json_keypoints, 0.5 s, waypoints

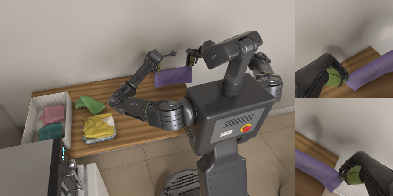R 530 -103 1060, 9 14 -99, 99 -7 8, 0, tips 16 39 125, 22 53 126, 3 51 126, -13 47 122, -28 49 109. L 545 100 1058, 8 -15 -99, -99 6 -8, 0, tips 15 -38 126, 19 -53 126, 4 -53 126, -12 -47 122, -27 -49 110. Base. Camera -444 442 1863, 68 -19 -71, -29 -95 -3
{"right": {"points": [519.3, -119.8, 1178.5, 520.2, -102.0, 1059.4, 540.1, -103.4, 1061.0], "thumb": [16.0, 38.6, 125.4], "index": [22.1, 52.7, 126.1], "middle": [3.2, 50.7, 126.0], "ring": [-12.8, 46.9, 121.9], "little": [-27.9, 48.9, 109.4]}, "left": {"points": [536.2, 118.4, 1176.2, 535.2, 100.5, 1057.1, 555.1, 99.4, 1058.8], "thumb": [14.6, -38.1, 125.5], "index": [19.1, -52.6, 126.2], "middle": [4.0, -53.3, 125.6], "ring": [-12.3, -47.2, 121.9], "little": [-27.2, -49.0, 109.6]}, "base": [0.0, 0.0, 0.000]}

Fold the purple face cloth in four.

{"right": {"points": [528.9, -119.9, 1157.5, 528.9, -102.4, 1038.3, 548.8, -103.8, 1039.8], "thumb": [17.3, 63.1, 115.6], "index": [20.5, 40.8, 121.1], "middle": [4.7, 44.1, 122.3], "ring": [-12.8, 46.8, 121.9], "little": [-27.8, 48.9, 109.4]}, "left": {"points": [545.9, 117.9, 1157.1, 544.0, 99.4, 1038.1, 563.9, 98.3, 1039.7], "thumb": [17.5, -63.3, 115.6], "index": [19.3, -38.1, 121.1], "middle": [4.5, -46.8, 122.5], "ring": [-12.3, -47.1, 121.9], "little": [-27.1, -49.8, 109.5]}, "base": [-0.4, 0.1, 0.000]}
